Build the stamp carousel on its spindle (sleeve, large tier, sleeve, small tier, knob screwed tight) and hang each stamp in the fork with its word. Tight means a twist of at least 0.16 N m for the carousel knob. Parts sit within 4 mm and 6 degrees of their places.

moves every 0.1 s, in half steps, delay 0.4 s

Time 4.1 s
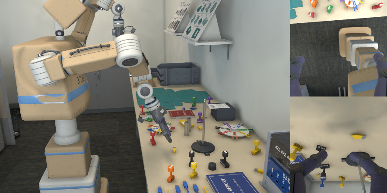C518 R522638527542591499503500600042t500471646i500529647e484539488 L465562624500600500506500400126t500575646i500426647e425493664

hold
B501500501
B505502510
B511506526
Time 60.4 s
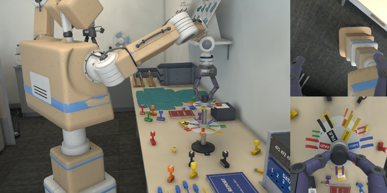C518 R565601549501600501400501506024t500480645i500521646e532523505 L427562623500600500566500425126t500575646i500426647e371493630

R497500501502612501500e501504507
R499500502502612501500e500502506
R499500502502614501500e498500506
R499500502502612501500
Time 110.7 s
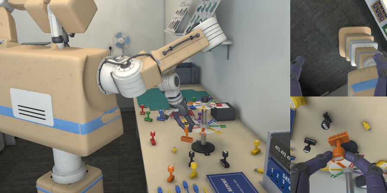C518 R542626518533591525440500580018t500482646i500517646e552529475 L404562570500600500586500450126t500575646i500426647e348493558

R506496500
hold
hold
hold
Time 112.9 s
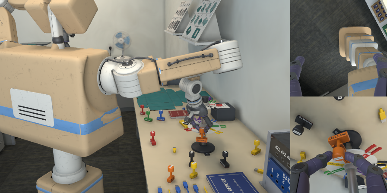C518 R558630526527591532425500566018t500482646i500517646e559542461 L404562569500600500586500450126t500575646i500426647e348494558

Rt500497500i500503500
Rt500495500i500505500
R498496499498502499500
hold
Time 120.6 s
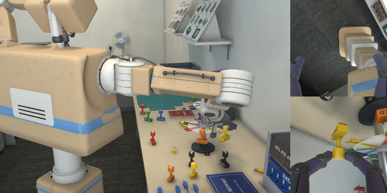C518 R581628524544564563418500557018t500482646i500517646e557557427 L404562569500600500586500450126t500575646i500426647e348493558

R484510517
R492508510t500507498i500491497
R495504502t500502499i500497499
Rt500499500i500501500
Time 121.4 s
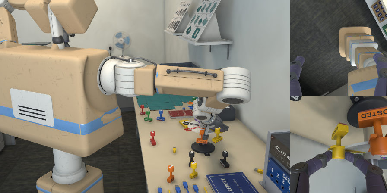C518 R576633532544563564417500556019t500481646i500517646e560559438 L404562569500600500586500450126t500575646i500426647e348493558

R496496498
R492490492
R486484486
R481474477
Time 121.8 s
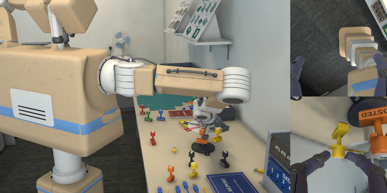C518 R576633531543563564417500556030t500476646i500523647e560559438 L404562569500600500586500450126t500575646i500426647e348494558

R479470472
R482472475
R484480482
R490488492
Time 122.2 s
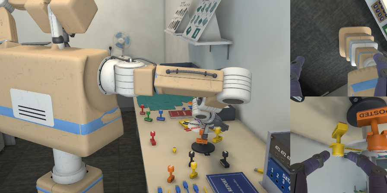C518 R574631529543563564417500556032t500475646i500524646e559558436 L404562569500600500586500450126t500575646i500426647e348494558

hold
R498496499
hold
R499496497500502500500t500497500i500503500
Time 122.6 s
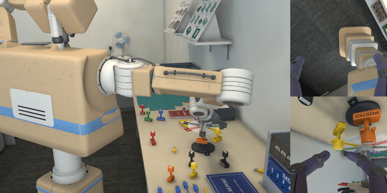C518 R571627525543563564417500556032t500476646i500524646e558557429 L404562569500600500586500450126t500575646i500426647e348494558

R505496487497508501500
R516496476497514503500t500498500
R529496462497524503500
R538494451494532504500
R540494445493536506500
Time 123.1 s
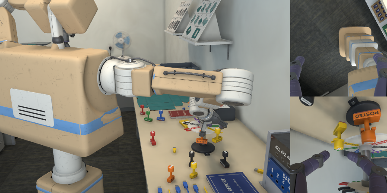C518 R572626524544563564418499557034t500474646i500525647e558557429 L404562569500600500586500450126t500575646i500426647e349494558

R544494442493538506500
R545496445493538506500
R548500448495538507500
R552506459495538507500
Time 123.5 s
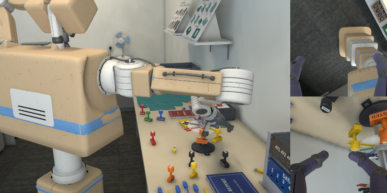C518 R579626516553567553430499571037t500473646i500526647e557557427 L404562569500600500586500450126t500575646i500426647e349494558

R555514471495538507500
R561520484495538507500e516488565
R562528491497538507500
R565528495497538507500
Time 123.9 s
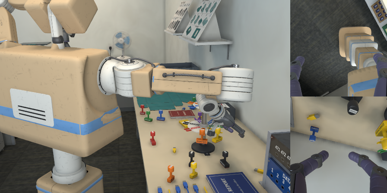C518 R589627505561571535451499587037t500473646i500526647e558555429 L404562569500600500586500450126t500575646i500426647e349494558

R563530494497536507500
R563528494499536508500
R559528494499534508500
R547522496500528506500
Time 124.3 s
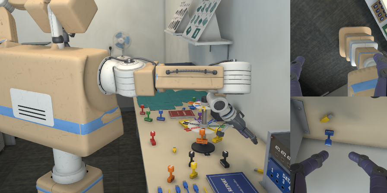C518 R602632502564575516476500597037t500473646i500527647e560553439 L404562569500600500586500450126t500575646i500426647e348493558

R536514498500520504500
R518504499
R503498497500504500500
hold
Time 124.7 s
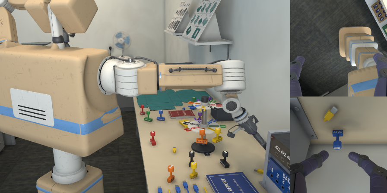C518 R616639500561579499501500600037t500473646i500527647e561555453 L404562569500600500586500450126t500575646i500426647e348493558

hold
R504506500
R511516500501498498500
R518526499
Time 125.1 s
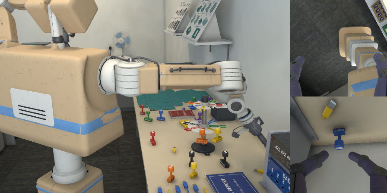C518 R619640500560580495508500600037t500473646i500527647e561557459 L404562569500600500586500450126t500575646i500426647e348493558

R520530498t500505500i500495500
R520530498
R516522498t500505500i500495500
R509510499t500505500i500495500
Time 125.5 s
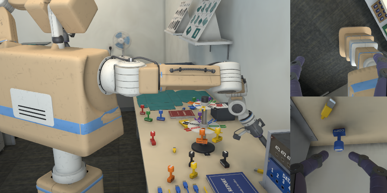C518 R621643500560580496507500600037t500473646i500527647e560558460 L404562569500600500586500450126t500575646i500426647e348493558

Rt500505500i500495500
Rt500505500i500495500
Rt500505500i500495500
Rt500502499i500496499
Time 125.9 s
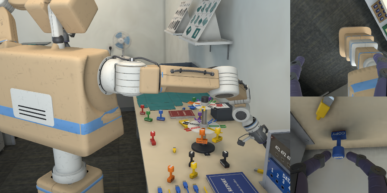C518 R626649500560580496507500600027t500478646i500522647e560562463 L404562569500600500586500450126t500575646i500426647e348493558

Rt500505498i500491497
R496494498t500508496i500486494
R492482499i500487495
R485466500t500509497i500486495
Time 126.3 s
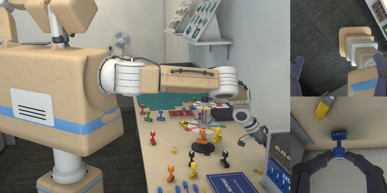C518 R626650500560580496507500600020t500482646i500519647e559563463 L404562569500600500586500450126t500575646i500426647e348493558

R471452503500498500500e504466491
R458444506499498502500e504466486
R440444509500496504500e501470481
R427450513500494506500e502474484
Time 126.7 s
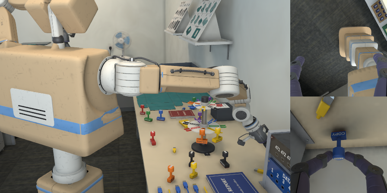C518 R625648500560580496507500600018t500483646i500517646e560562463 L404562569500600500586500450126t500575646i500426647e348493558

R421452517500494506500
R419452518500494506500
R417452517500494506500e497462512
R417452517499494508500e495452522
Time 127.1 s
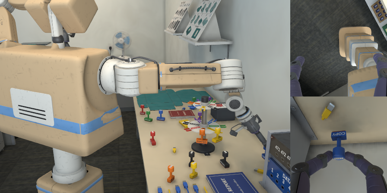C518 R615638502559581498504500600018t500483646i500517646e561556458 L404562569500600500586500450126t500575646i500426647e348493558

R419452518499492508500e492444525
R419452518500490506500e488440530
R419452518500490506500e482432532
R419450518498488506500e477428534
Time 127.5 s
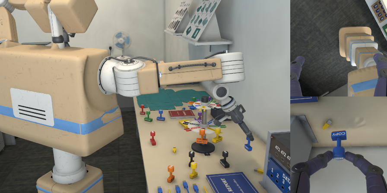C518 R599628505556583501499500600018t500483646i500517646e561549456 L404562569500600500586500450126t500575646i500426647e348493558

R419450518498488506500e473430534
R418450520498488506500e470434535
R417454526498490504500e464438544
R420458531498492504500e456438553
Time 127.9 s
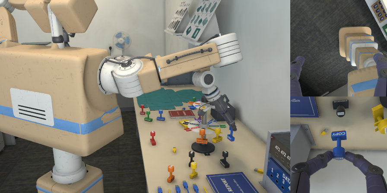C518 R582619509552585505492499600018t500483646i500517646e558537461 L404562569500600500586500450126t500575646i500426647e348493558

R419466538499494502500e450446562
R421470545500494500500e441448568
R420474551501496498500e433456576
R426476558500498496500e429466576
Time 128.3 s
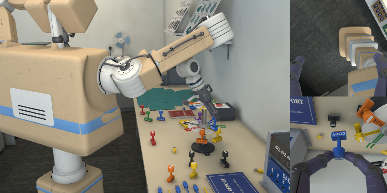C518 R566610514550586508484500599018t500483646i500517646e552523467 L404562569500600500586500450126t500575646i500426647e348493558

R436480571502502490500e412474587
R448484578504504486500e410486586
R462488571503504488500e424502572
R472492556502504490500
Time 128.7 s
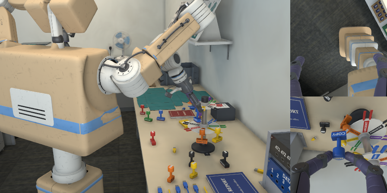C518 R550604523551586510481500598018t500483646i500517646e540512480 L404562569500600500586500450126t500575646i500426647e348493558

R486496529
hold
hold
hold
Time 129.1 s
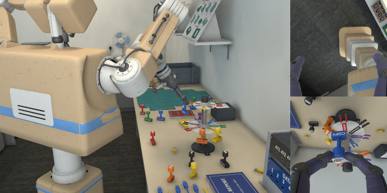C518 R541601537557581510483501599018t500483646i500517646e522509497 L404562570500600500586500450126t500575646i500426647e348493558

hold
hold
R502496496
hold
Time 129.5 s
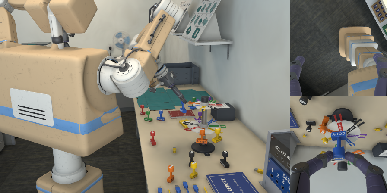C518 R539601541559580509484500599018t500483646i500517646e518510501 L404562570500600500586500450126t500575646i500426647e348493558

R502498496
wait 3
R507504499
R515508500501502498500
R525512502
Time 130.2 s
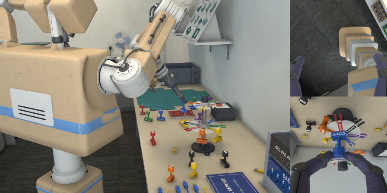C518 R539601541559580510484500599018t500483646i500517646e519510500 L404562570500600500586500450126t500575646i500426647e348493558

R533510505502502501500
R536508508
R534506508
R526504500501490498500
R518502492501482498500
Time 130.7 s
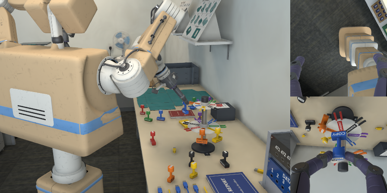C518 R542603541560579509485500599018t500483646i500517646e520512501 L404562570500600500586500450126t500575646i500426647e348493558

R513500484500472500500
R511500479500466500500
R512498477500464500500e557504446
R513496479500464500500e560510440
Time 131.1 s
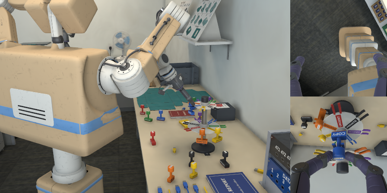C518 R549605543559580510483500599018t500483646i500517646e524514500 L404562570500600500586500450126t500575646i500426647e348494558

R513498479500464500500e563518433
R513498479500464500500e563526427
R514496482500464500500e564536420
R516498483500462500500e562548413
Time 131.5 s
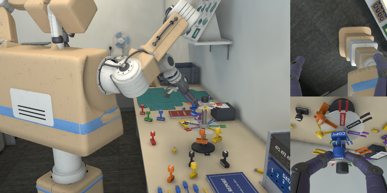C518 R552605540556580523462500592018t500483646i500517646e533513491 L404562570500600500586500450126t500575646i500426647e348493558

R517498485500464500500e555554410
R519496486500464500500e545556408
R519496486501464498500e536558409
R518496488501464498500e527558414
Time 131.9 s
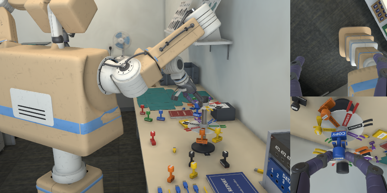C518 R554605537547580537439500579018t500483646i500517646e546518476 L404562570500600500586500450126t500575646i500426647e348493558

R515500491500470500500e516548437
R509502493500478500500
R502502496
R498502499t500507498i500490497
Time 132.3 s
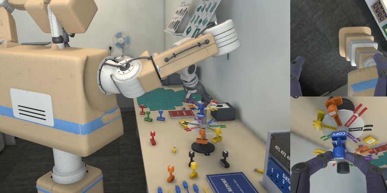C518 R558605535537580547422500563018t500483646i500517646e556529457 L404562569500600500586500450126t500575646i500426647e348493558

Rt500502499i500497499
Rt500499500i500501500
Rt500497500i500503500
R496494498t500495500i500505500
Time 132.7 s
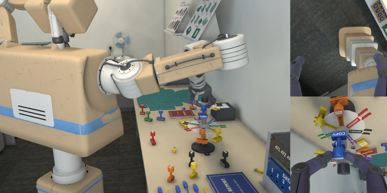C518 R561606533528580553412499547018t500483646i500517646e559536447 L404562569500600500586500450126t500575646i500426647e348494558

Rt500494500i500505500
Rt500496500
R498498499
hold
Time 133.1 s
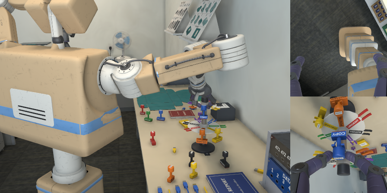C518 R561606534528580553412499547022t500481646i500519647e559537447 L404562569500600500586500450126t500575646i500426647e348494558

R496492494
R491480485
R489476469t500497500i500502500
R487482453497504501500
R494502441495508502500t500498500
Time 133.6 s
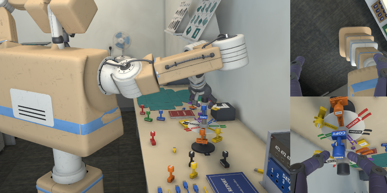C518 R560606534528580553412499547032t500476646i500524647e559536447 L404562569500600500586500450126t500575646i500426647e348494558

R504528439492514503500
R517552444490518504500
R526568453489518506500
R535576458491516505500
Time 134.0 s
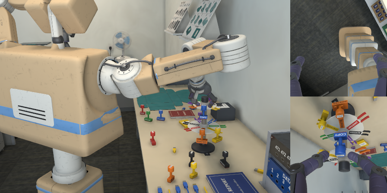C518 R559603528528580553412499548036t500473646i500525647e558537442 L404562569500600500586500450126t500575646i500426647e348494558

R536580461499512502500
R535584458506508496500
R534586456509504493500
R531578457508504490500
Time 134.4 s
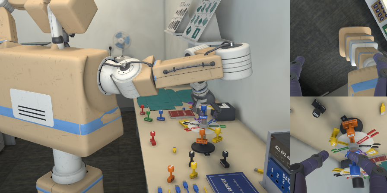C518 R563613516531584544418500557037t500473646i500526647e559542437 L404562569500600500586500450126t500575646i500426647e349494558

R525562465508502490500
R516536478507502494500
R505514489
R499500497
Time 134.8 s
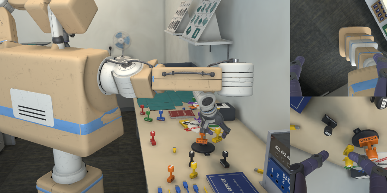C518 R570631508534583544422499562037t500473646i500526647e557553427 L404562569500600500586500450126t500575646i500426647e348494558

R497496501501498498500
hold
hold
hold
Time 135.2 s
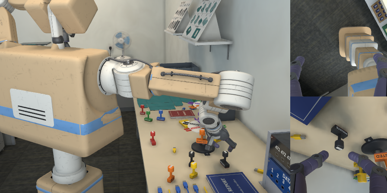C518 R575641503538580546423500564037t500473646i500526647e555557421 L404562569500600500586500450126t500575646i500426647e348494558

hold
hold
R495494502
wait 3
R503506503
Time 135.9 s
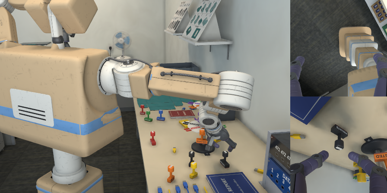C518 R575641503538580546422500563037t500473646i500526647e555557421 L404562569500600500586500450126t500575646i500426647e349494558

R508516508500498500500
R512526514
R515532517502498501500t500505500i500494500
R515530517e508510532
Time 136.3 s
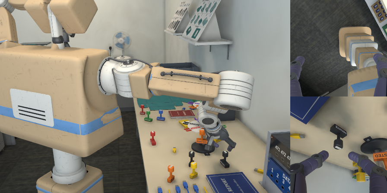C518 R574640504538580547422500563037t500473646i500526647e555557421 L404562569500600500586500450126t500575646i500426647e349494558

R512522514t500505500e507512525
R503512508t500505500i500494500e504510517
Rt500505500i500494500
Rt500505500i500494500
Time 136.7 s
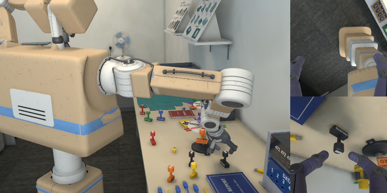C518 R577646507537580547422500562035t500474646i500525647e557557426 L404562569500600500586500450126t500575646i500426647e349494558

Rt500501499i500498499
Rt500504498i500493497
Rt500507497i500488495
R496494498t500509497i500487495
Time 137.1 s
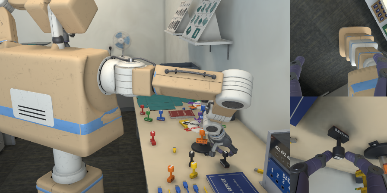C518 R579650509537580548422499562022t500480646i500519647e558559430 L404562569500600500586500450126t500575646i500426647e348494558

R493482495
R490470492t500509497
R481456494497502501500
R466446499494504504500
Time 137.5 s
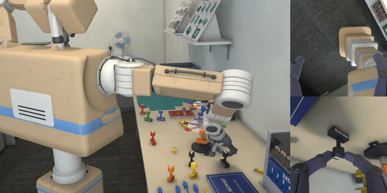C518 R579650509537580548422499562019t500481646i500517646e558559429 L404562569500600500586500450126t500575646i500426647e348494558

R449444507490506509500
R437448517486510512500
R431450521484512513500
R429452524484514513500
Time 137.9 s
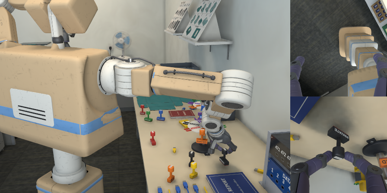C518 R577645508537580547422499562018t500482646i500516646e557558426 L404562569500600500586500450126t500575646i500426647e348494558

R427458528486516512500
R425466534490516509500e502450631
R427476541494518504500e485442644
R425486549498520499500e464434658
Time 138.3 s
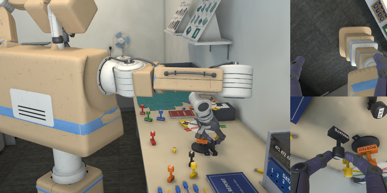C518 R565634510533586538426499567018t500482646i500516646e559553436 L404562569500600500586500450126t500575646i500426647e349494558

R429492555502522496500e442436658
R434494559504524495500e421442651
R441496564505524493500e408452637
R449498570505524493500e410472612
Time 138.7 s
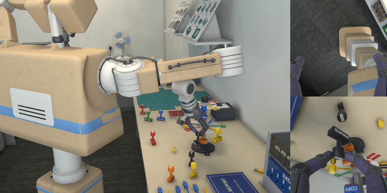C518 R550628516532590528434500575018t500482646i500516646e560543461 L404562569500600500586500450126t500575646i500426647e348493558

R456498575505524493500e411490593
R460500579503524493500e410496581
R475500581503522493500e416504567
R490498580504522491500e430518553
